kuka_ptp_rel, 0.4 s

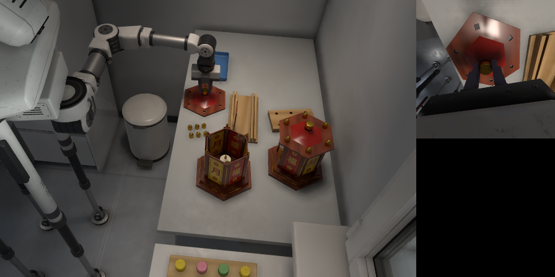R joints -82 94 90 96 85 89 83, 682 299 53, 0 -1 -100, 99 -12 0, 27. Torso joints 530. Base. Camera 564 -792 1102, 8 62 -78, 100 -9 3

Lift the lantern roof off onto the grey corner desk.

PTP_REL {A1 0.00, A2 -0.14, A3 0.17, A4 0.00, A5 0.20, A6 -0.22, A7 0.04}
GRIP(43.8)
